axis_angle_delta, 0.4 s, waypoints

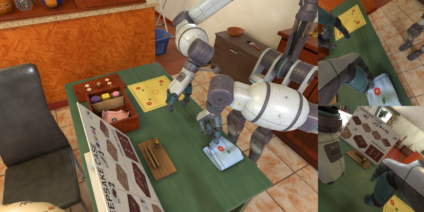R 598 -116 97, 0 1 -100, 100 -3 0, 33, tips 21 21 153, 22 94 155, 9 54 93. L 568 81 45, 0 51 -86, 0 86 51, 0, tips 19 -47 153, 25 -64 155, 9 -56 78. Base. Camera 1061 368 695, -44 -60 -67, -81 59 0

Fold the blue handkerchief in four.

right position: 0.0 0.1 -0.1; gripper: 3.3; thumb: 0.0 0.0 0.0; index: -0.1 0.0 0.0; middle: 0.0 0.0 0.0
left position: 0.0 0.0 0.0; rotation: -0.93 -0.15 -0.35 0.2; gripper: 0.8; thumb: 0.2 1.6 0.1; index: -0.2 -1.9 0.2; middle: 0.0 0.0 0.7
base: 0.0 0.0 0.0
